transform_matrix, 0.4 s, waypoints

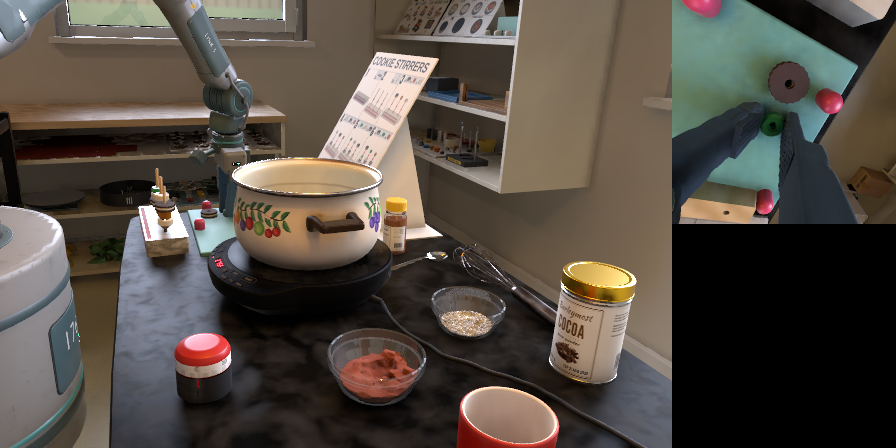R 430 509 22, -2 15 -99, -15 98 15, 23. Base. Camera 284 -710 397, 29 90 -32, 95 -30 2
matrix: -0.988 -0.153 -0.021 0.430 -0.155 0.977 0.147 0.509 -0.002 0.148 -0.989 0.022; gripper: 0.023
base: 0.000 0.000 0.000

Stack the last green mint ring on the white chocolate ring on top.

matrix: -0.988 -0.153 -0.021 0.429 -0.155 0.977 0.148 0.509 -0.002 0.149 -0.989 0.035; gripper: 0.019
